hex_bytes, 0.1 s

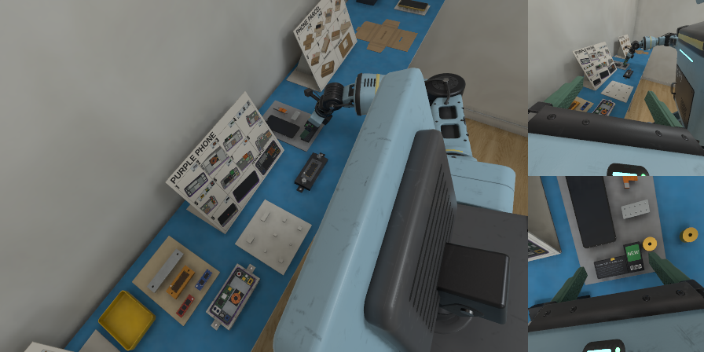R 106 859 716, -31 93 21, 54 0 84, 110. L -168 572 -140, 17 16 97, 97 15 -19, 110. Base. Camera 1760, -9 87 49, 100 10 0

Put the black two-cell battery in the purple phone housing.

7FB80081A800800800000800800800800800800000800800800
